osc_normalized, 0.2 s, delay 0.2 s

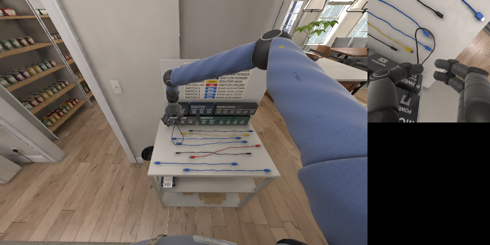R 815 78 191, 7 5 -100, -48 88 1, 22, tips 0 -23 159, 15 21 160, -15 22 160. Base. Head 0 42. Camera 142 -3 810, 74 0 -67, 0 -100 0

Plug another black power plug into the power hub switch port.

[-0.108, -0.010, -0.089, 0.004, -0.003, 0.232, 0.71, 0.000, 0.000, 0.000, 0.000, 0.000, 0.000, 0.000, 0.000, 0.000, 0.000, 0.000, 0.000, 0.000, 0.000]
